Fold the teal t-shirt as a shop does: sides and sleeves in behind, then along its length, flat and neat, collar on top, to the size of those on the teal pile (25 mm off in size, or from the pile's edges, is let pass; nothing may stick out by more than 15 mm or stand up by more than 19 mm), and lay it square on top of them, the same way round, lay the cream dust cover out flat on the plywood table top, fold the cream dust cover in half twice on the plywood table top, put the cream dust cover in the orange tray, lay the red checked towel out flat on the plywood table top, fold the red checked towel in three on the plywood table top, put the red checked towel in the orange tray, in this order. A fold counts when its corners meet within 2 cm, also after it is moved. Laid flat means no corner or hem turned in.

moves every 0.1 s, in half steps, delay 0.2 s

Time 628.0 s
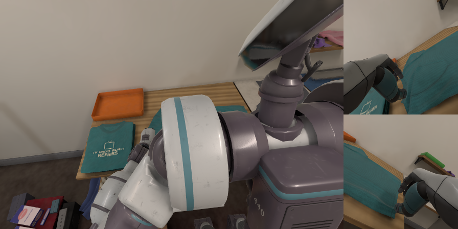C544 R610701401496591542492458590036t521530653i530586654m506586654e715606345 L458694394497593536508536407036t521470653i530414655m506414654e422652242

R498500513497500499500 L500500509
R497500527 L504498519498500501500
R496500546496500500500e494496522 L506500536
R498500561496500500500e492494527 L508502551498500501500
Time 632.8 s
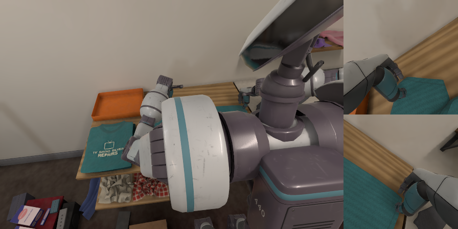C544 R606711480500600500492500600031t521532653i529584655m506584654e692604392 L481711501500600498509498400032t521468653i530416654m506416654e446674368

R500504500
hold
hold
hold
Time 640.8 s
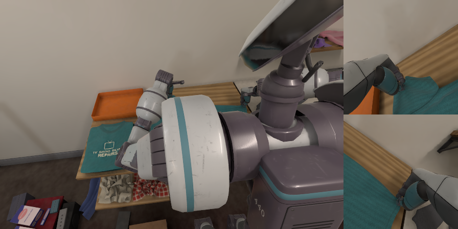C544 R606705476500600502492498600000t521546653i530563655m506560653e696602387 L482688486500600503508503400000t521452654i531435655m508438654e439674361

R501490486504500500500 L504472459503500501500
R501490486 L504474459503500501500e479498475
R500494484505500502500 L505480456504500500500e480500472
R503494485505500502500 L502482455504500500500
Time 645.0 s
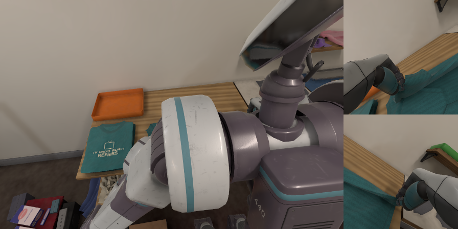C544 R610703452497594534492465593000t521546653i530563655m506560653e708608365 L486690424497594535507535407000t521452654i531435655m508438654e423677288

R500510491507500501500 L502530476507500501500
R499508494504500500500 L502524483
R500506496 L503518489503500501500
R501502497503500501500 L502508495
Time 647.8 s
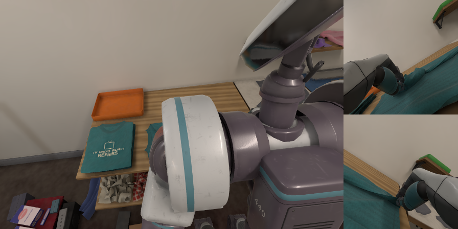C544 R609710450495577564494436577000t521546653i530563655m506560653e704620365 L488710411495572569506569428000t521452653i531435655m508438654e468680242

hold
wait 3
R500498500t505539482 L499498498i498526487
R499496498t504528488i499483492m500498497 L500496496501500502500t503473488i498517492m499504496
R500494496t501506496i500505499m499512500 L501494493t501495496i499499497m498491499
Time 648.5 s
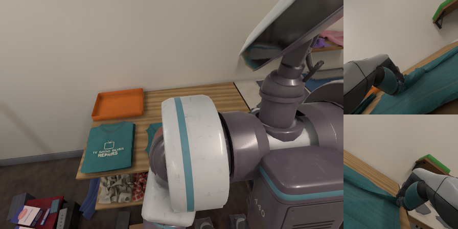C544 R609710450495577564494436577000t521546653i530563655m506560653e704620365 L488710410495572569506569428000t521452653i531435655m508438654e468680242

Rt500490499i500509498m499519501 L501494493t501512500i500485500m498485500
Rt501486501i500517500m500518502 L500496496t501515500i501485499m499482501
R500500500t501484502i500518500m500513502 Lt501517501i501486500m500487501
Rt500493501i500510501m500505501 Lt500507501i500495500m500494501
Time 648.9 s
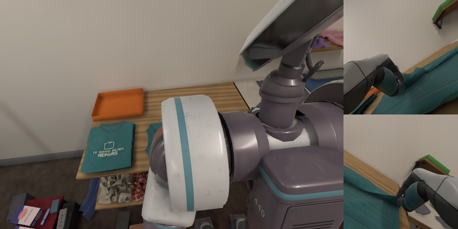C544 R609710449495577564494436577007t521544652i530569654m506574653e705619365 L488709409494572569506570428009t521456652i529426654m506427653e468679241

Rt500499500i500502500 Lt500501501i500499501
Ri500498500 Lm500501500
Li500501500m500501500
Rt500501500
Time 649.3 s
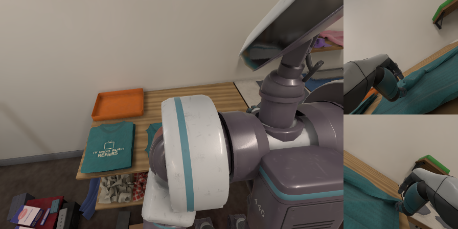C544 R609710449495577564494436577028t521534653i530582655m506582655e705619365 L488709409494572569506570428028t521466654i530418655m506418655e468679241

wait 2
R502498495 L501500493
R502498487 L502500487
R503496480498500501500 L502498478497500499500
R502492476497500502500 L502494476496500500500
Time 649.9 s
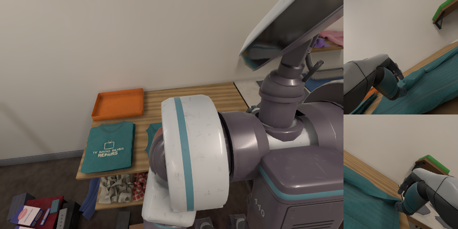C544 R609709448495577564494436577026t522535653i530581654m506582655e705619364 L488709408494572569506570428027t521466654i530419654m506419655e470679240

R501488474494500501500 L501490477496500500500e467480486
R501484477493500499500 L500488479495498498500e461482492
R501478481490500499500 L500480484493500499500e449482499
R502474487490500499500 L503474489493500499500e442484507
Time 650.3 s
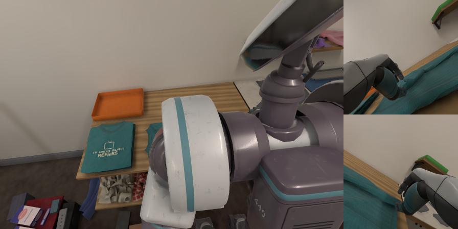C544 R609707443495579561494439579026t522535653i530581654m506582655e707617361 L488707403494574567506567426027t521466654i530419654m506419655e464675237

R500470491490500499500 L502470495493500499500e439484514
R501472493490500499500 L500474496493500499500e445486517
R501474497493500499500 L501474497493500499500e459490514
R499482498494498501500 L501482497e472494511
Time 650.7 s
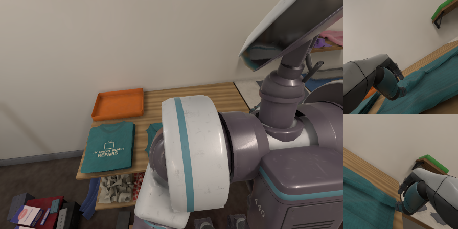C544 R610702441496583555494444583026t522535653i530581654m506582655e709612358 L488702401495577563507563423027t521466654i530419654m506419655e453672239

R500490500 Le485498506
L500498500
hold
hold
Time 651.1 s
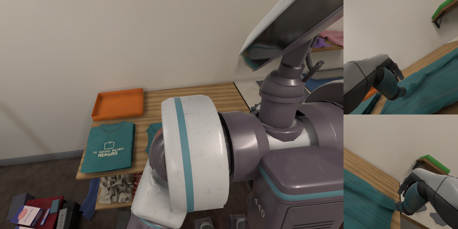C544 R610700440495585553493447584026t522535653i530581654m506582655e711610357 L489700401495579562507562422027t521465654i530419654m506419655e449671240

hold
R499500503 L499500503 B499500500
R500500504 L500500504 B498500500
R499500507 L499500507 B496500500
R499500510 L499500510 B495500500
R499500514 L499500514 B493500500
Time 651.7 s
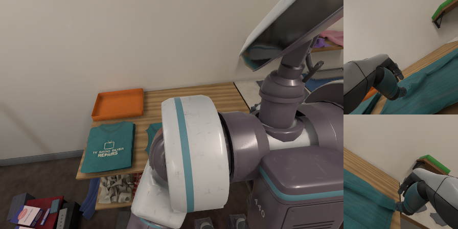C544 R610699440495585553493447584026t522535653i530581654m506582655e710610357 L489700401495579562507562422027t521466654i530419654m506419655e449672240

R498498517 L498500517 B491500500
R499500519 L499500519 B489500500
R498498522 L498498522 B488500500
R499500523 L498498524 B488500500
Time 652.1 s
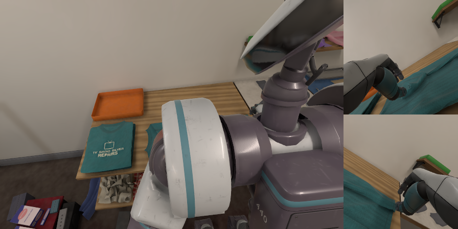C544 R610699441495585553493447584026t522535653i530581654m506582655e710610355 L488700401495579562507562422027t521466654i530419654m506419655e448674241

R500500528 L497500527 B487500500
R498502529e492500518 L498500529 B485500500
R496500530e491498521 L499500531 B484500500
R496498530 L499500531 B483500500
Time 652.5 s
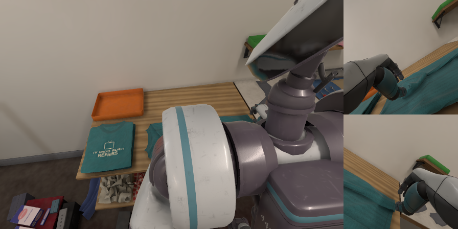C544 R610700441495585553493447584026t522535653i530581654m506582655e709611352 L488700401495579562507562422027t521465654i530419654m506419655e446677241

R500498532 L497500531 B483500500
R499500535 L496500534 B483500500
R496500534 L496498534 B483500500
R496502534 L496500534 B482500500
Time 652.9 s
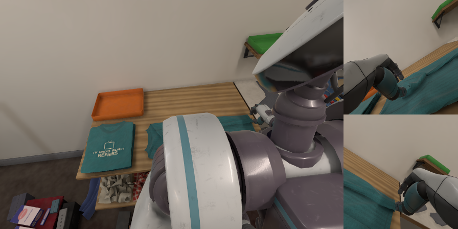C544 R610699440495585553493447584026t522535653i530581654m506582655e708611349 L488700401495579562507562422027t521466654i530419654m506419655e445680242

R496500534 L496500534 B482500500
R498498533 L498500533e486510540 B482500500
R498498533 L498498533 B483500500
R498502533499500498500 L497500531 B483500500
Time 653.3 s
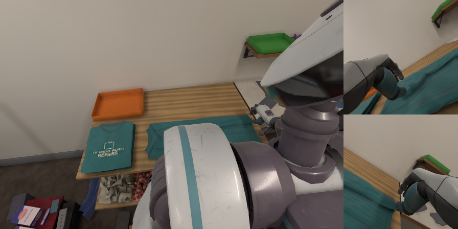C544 R610699440495585553493447584026t522535653i530581654m506582655e707612345 L488700401495579562507562422027t521465654i530419654m506419655e444682242

R497502531e490500519 L497500531 B484500500
R498500529e490498519 L498500529 B485500500
R499498526e491498517 L497500527 B486500500
R498502524 L498500524 B487500500
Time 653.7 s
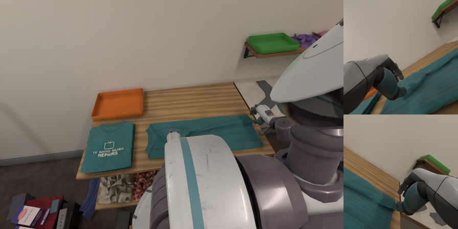C544 R610699440495585553493447585026t522535653i530581654m506582655e706612342 L489700401495579562507562422027t521465654i530419654m506419655e443684243

R498500524 L499500523 B488500500
R498500522 L498500522 B489500500
R499500519 L499500519 B491500500
R499500514 L499500514 B492500500
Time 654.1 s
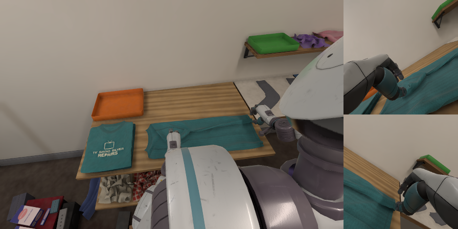C544 R610699440495585553493447585026t522535653i530581654m506582655e705613339 L489700400495579562507562422027t521465654i530419654m506419655e443685243

R500500512 L500500512 B494500500
R500500509 L499500510 B495500500
R499500507
hold
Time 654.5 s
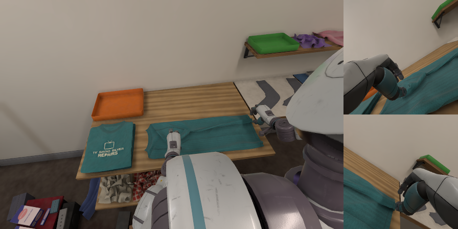C544 R610699439495585553493447585026t522535653i530581654m506582655e704613337 L489700400495579562507562422027t521465654i530419654m506419655e443686243

hold
hold
hold
L500500500
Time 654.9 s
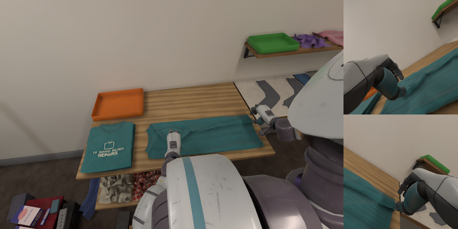C544 R610699440495585553493447585026t522535653i530581654m506582655e704613337 L489700400495579562507562422027t521465654i530419654m506419655e443686242

hold
hold
hold
R501494497497500499500t500496500i500503500m500503500 L495492503496502500500t500502499i500498500m500497500
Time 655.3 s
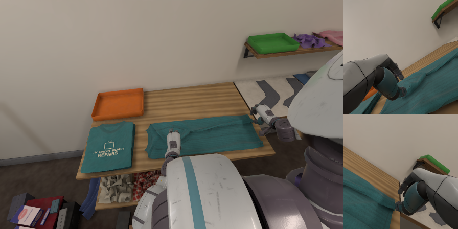C544 R610699440495585553493447585026t522535653i530581654m506582655e704613337 L489700400495579562507562422027t521466654i530419654m506419655e443686243

R499486494493500499500t500495500i500505500m500505500 L491482508491506500500t500505499i500495500m500495500
R496476489488500500500 L480468513487510501500
R494472485483500498500 L475464516482512501500t500503500
R495464482480500497500 L469456522478514501500
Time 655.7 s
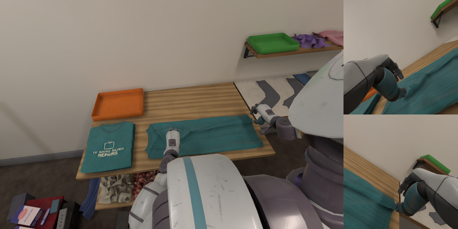C544 R610697438495587549493451587035t521530653i530586654m506586655e705611337 L487697402497582558504558418035t521469653i530415654m506415655e434682248

R494460481477500497500 L468454525473516501500
R491462480476500498500 L466454526470518501500
R488464479476500498500 L465458527470518501500
R488468479476500498500e500464512 L465464527470518501500
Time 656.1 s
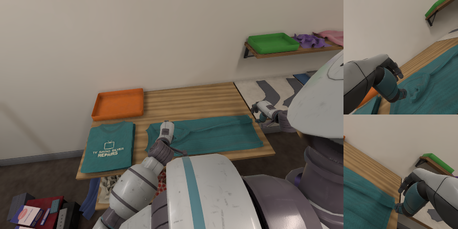C544 R608690434497593535492464593036t521530653i530586654m506587655e707604337 L481688406501590543494543410036t521470653i530414654m506414655e412665265

R487472477476500498500 L466470529471520502500
R486474478481504499500 L466476529477524504500
R484478475484508500500 L466482529481526504500
R479478475487510501500 L466484529484528504500
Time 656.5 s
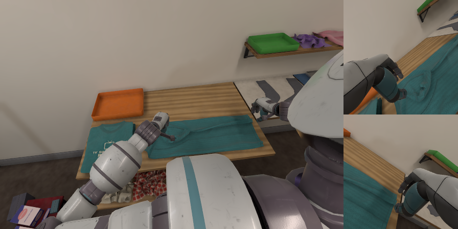C544 R606684428498598521492479598036t521530653i530586654m506587655e706598339 L474682410504597525481525405036t521470653i530414654m506414655e398647280

R478480478488510500500 L467484530487528505500
R476484477487508498500 L467486530487528505500
R474484478487510498500 L467490530487528505500
R471484477488510500500e481490531 L468490532487530505500
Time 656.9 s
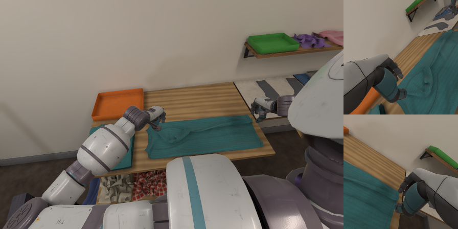C544 R601680423499599512499488599036t521530653i530586654m506587655e704597343 L467679416504599514461515409036t521470653i530414654m506414655e393635288

R468486476488510500500 L471492530487530505500
R471490477488508500500 L474492528487526505500
R474492482490508499500 L478494526490522506500
R481496486493506499500 L481498520493518504500
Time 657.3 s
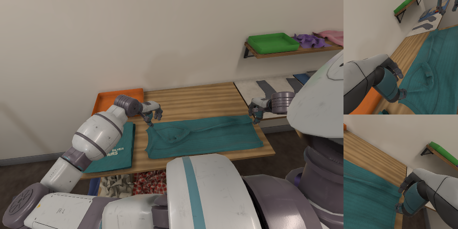C544 R595677418500600504506496600036t521530653i530586654m506587655e700596349 L461677421502600505443505418036t521470653i530414654m506414655e393632297

R485498490496504500500 L489498513495512503500
R492500493 L494498506497506502500
hold
hold
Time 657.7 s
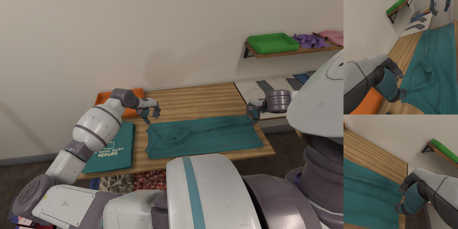C544 R592677415500600500509500600036t521530653i530586654m506587655e698597352 L458677424500600500436500424036t521470653i530414654m506414655e395633303

hold
R499500507500504500500t500497500i500503500m500503500 L504502503t500504500i500497500m500496500
R498500513500510500500t500493500i500506500m500506500 L509502504500502500500t500507500i500493500m500493500
R497502523500518500500t500490500i500509500m500509500 L517504506t500510500i500490500m500490500
R496504530500522500500t500489500i500511500m500511500 L524506510500504500500t500510500i500490500m500490500
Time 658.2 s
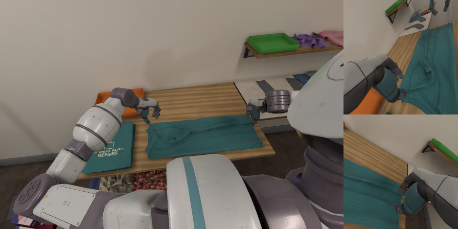C544 R592677416500600500511500599039t521529653i530588654m506588655e697597353 L459677424500600500435500424040t521472653i530412654m506412655e395633303

R494504538500528500500t500489500i500511500m500511500e466504537 L528508509500506500500
R493506541500532500500t500489500i500511500m500511500 L531510510500506500500m500497500
R493506541500534500500t500488500i500511500m500511500 L533514509500506500500
R494512538499532498500t500488500i500511500m500511500 L533520509498506501500
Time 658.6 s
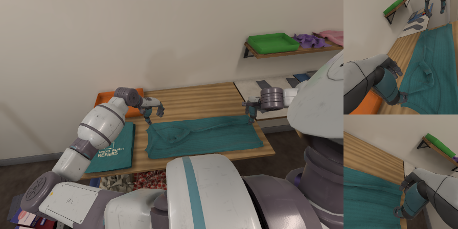C544 R591678422500600500527500596065t521516653i530601655m505601655e691598360 L464678426500600500433500426061t521482653i530401654m506401655e398635307

R494512538499532498500t500488500i500511500m500511500 L530518508500508500500
R494514538502534499500t500489500i500511500m500511500 L528518509500508500500
R496516537502534499500t500489500i500511500m500511500e456514536 L527522508500506500500
R496518537502532499500t500489499i500511499m500511499e455512534 L530524508500506500500
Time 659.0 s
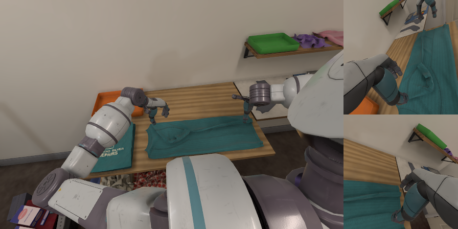C544 R590680430500600499549501587094t521501653i530615655m505615655e682602367 L470682428500600500429499429062t521483653i530401654m506401655e401639311

R494518538500532500500m500508500e456514532 L527526508500506500500
R495520535500534500500 L525526507500506500500
R496522534502534499500i500501500 L526530506500506500500
R495524532502532499500 L525530504500506500500
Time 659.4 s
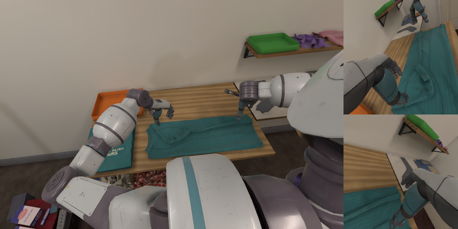C544 R588683437499600499568501573119t521488652i530628654m505628655e674605373 L476687429499600499426499432062t521483653i530401654m506401655e405643314

R497526531500532500500 L525530504500506500500
R497526531500532500500 L524530505500508500500
R497528531499534498500e454520524 L523532503500508500500
R497530531501534497500e451520523 L523532503500506500500
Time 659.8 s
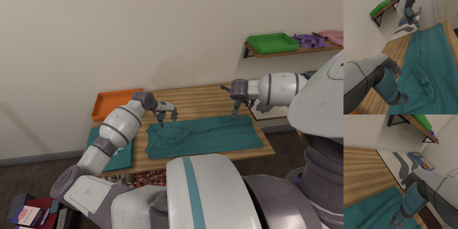C544 R588688444499600500583501555119t521488652i530628654m505628655e665611377 L481693430499600499423499436062t521483653i530401654m506401655e409646317

R497530531502532499500e453522519 L520534503500506500500
R498536529502530499500e457526513 L520536503500506500500
R497548527502528499500e454532512 L522542502500506500500
R499560526500528500500e453536510 L519544501501506502500
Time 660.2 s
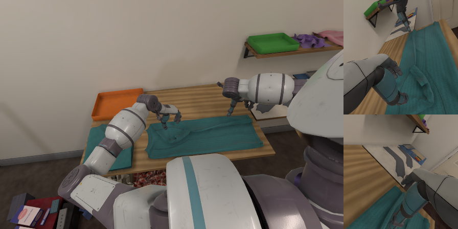C544 R587694450499600500594501534119t521488652i530628654m505628655e655615381 L485699431499600499420499440062t521483653i530401654m506401655e412649319

R499564523500526500500 L514544501
R497558520502522499500 L514540501500504500500
R497544515502516499500 L510532501
R500532509502510499500 L506524499500502500500
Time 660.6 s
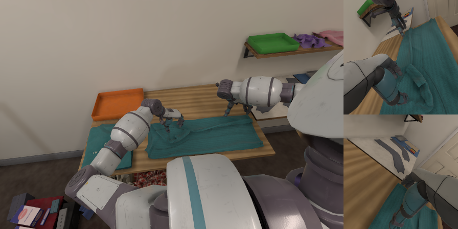C544 R587706455499600499599501515119t521488652i530628654m505628655e646623383 L489708431498600499418498442062t521483653i530401654m506401655e415653320

R500514504503506501500 L504512500502502499500
R500506500 L502504499
R500502500500500500500
R500500500
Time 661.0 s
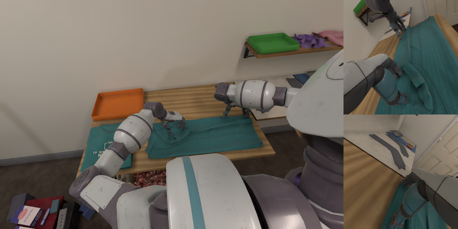C544 R586712457499600500600501508119t521488652i530628654m505628655e643626383 L490713431499600499417499444062t521483653i530401654m506401655e417655320

hold
hold
hold
L500500500
hold
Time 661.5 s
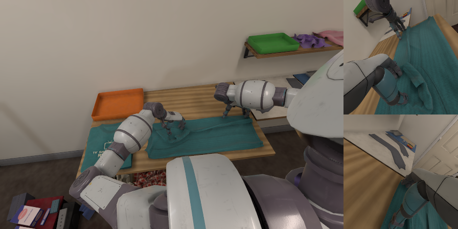C544 R586712457500600500600500509119t521488652i530628654m505628655e643626383 L490712431499600499417499444062t521483653i530401654m506401655e416654319

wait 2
R500502500 L500502500
hold
R500504500 L500504500
R500504500
L500504500
R500502500
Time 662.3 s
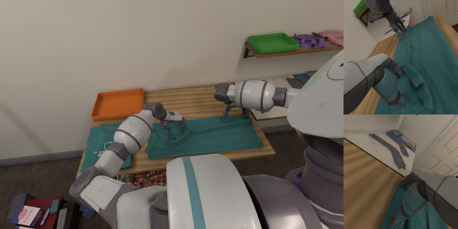C544 R586713457500600500600500509119t521488652i530628654m505628655e643626383 L490713431499600499417499444062t521483653i530401654m506401655e417655319

R500502500 L500504500
R500504500
L500504500
R500502500
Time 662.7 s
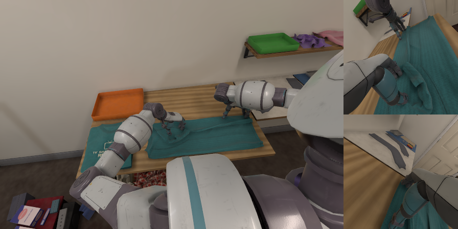C544 R586713457500600500600500509119t521488652i530628654m505628655e643626383 L490714431499600499417499444062t521483653i530401654m506401655e417655319

R500502500 L500504500
R500504500
hold
R500502500t501500500
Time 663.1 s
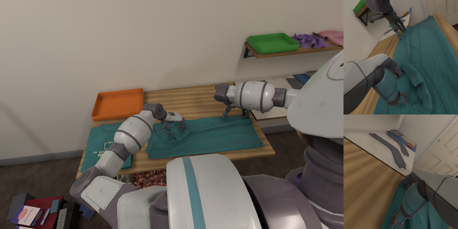C544 R586714457500600500600500509119t521488652i530628654m505628655e643627383 L490714431499600499417499444062t521483653i530401654m506401655e417655319

R500502500
R500504500 L500502500
hold
hold
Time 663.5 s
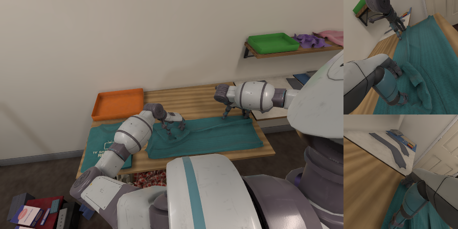C544 R586714457500600500600500509119t521488652i530628654m505628655e642627383 L490714431499600499417499444062t521483653i530401654m506401655e417655319

hold
Rt501501500 Lt501501501
Rm501500499
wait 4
Rm500500501
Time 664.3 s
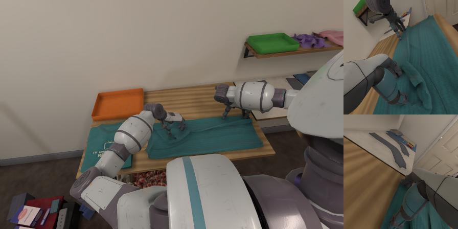C544 R586714457500600500600500509119t522488652i530628654m506629655e642627383 L490714431499600499417499444063t522483654i530401654m506401655e417655319

Lt500500499
Rt500500499
Rt500501499 Li500500501
Rt500503500
Rt500502501
Rt500499501
Rm499499499
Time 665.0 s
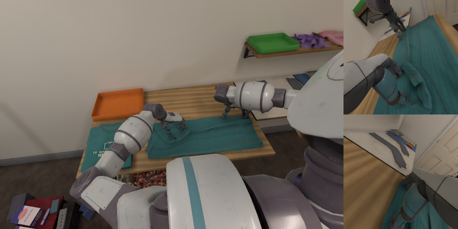C544 R586714457500600500600500509118t522490652i530628654m506629655e642627383 L490714431499600499417499444063t522484653i530401655m506401655e417655319

Lt500499500i500500499
Rt500499500
hold
hold
Rm500501501
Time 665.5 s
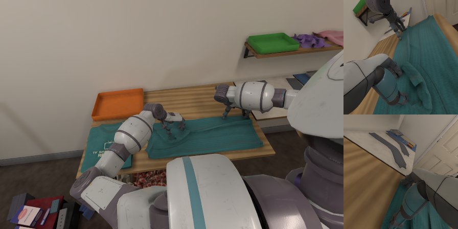C544 R586714457500600500600500509119t521488652i530628654m505628654e642627383 L490714431499600499417499444062t521483653i530401654m506401655e417655319

R500502500
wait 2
Rm501500500 Lt500500501
R500498500 L500500500
R499494498502500499500 L502494499498500501500
R500492496 L504492495
R500496488 L507494492
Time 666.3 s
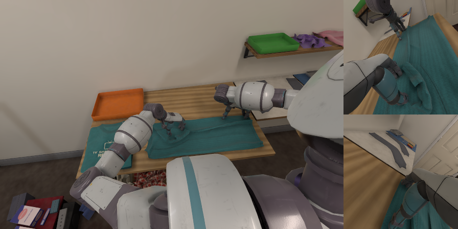C544 R586714456500600500600500509119t521488652i530628654m506628655e643627383 L490714431499600499417498444062t521483654i530401654m506401655e417655319

R500500484 L508500486t500500499
R499500482 L510500485
R500500484 L510500485
R499500482 L508500486
